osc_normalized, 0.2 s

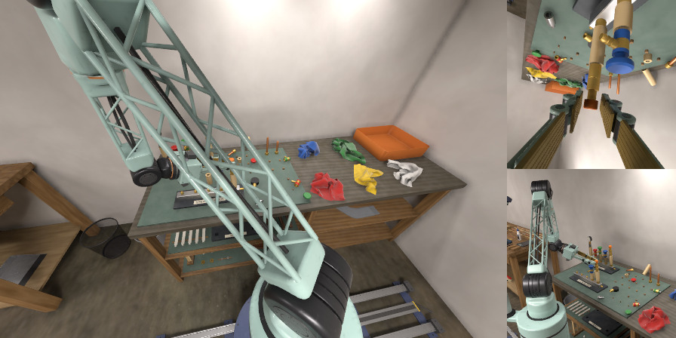R 568 -206 255, -9 -92 -38, 99 -10 0, 36. Base. Head -45 41. Camera 39 150 766, 53 -53 -66, -71 -70 0

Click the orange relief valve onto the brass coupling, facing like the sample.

[0.000, 0.004, 0.006, 0.000, 0.000, 0.000, 0.58, 0.000, 0.000, 0.000, 0.000, 0.000]
